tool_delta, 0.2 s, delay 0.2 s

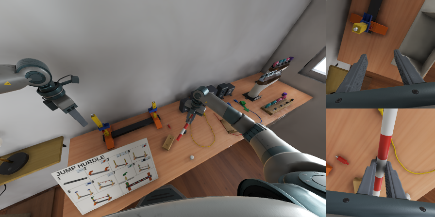R 193 669 467, -10 99 -7, 82 4 -57, 19. L -409 441 314, -1 100 0, 82 1 -57, 60. Base. Head -9 48. Camera 789, 0 75 66, 100 0 0

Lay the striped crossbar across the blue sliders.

R416415492516495535481 L500500500500500500500 B500500500
